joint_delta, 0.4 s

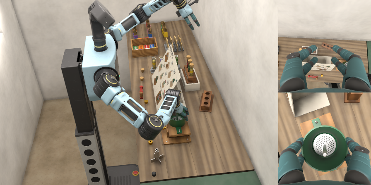R joints 53 40 -80 108 -120 63 -94, 424 -48 927, 12 35 -93, 94 -33 0, 100, tips 19 -57 131, 19 59 132, -19 59 132, -19 -59 132. L joints 102 42 -63 89 -105 105 -46, 569 228 1353, 50 2 -87, 5 -100 0, 39, tips 19 27 131, 19 -28 131, -19 -27 131, -19 27 131. Torso joints 820. Base. Camera 211 -1458 2175, 1 80 -60, 99 -7 -8

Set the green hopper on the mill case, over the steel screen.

R499500500498500498498498t500499500i500501500m500501500r500499500 L500499500499500500500500t500500500i500500500m500500500r500500500 B500500500
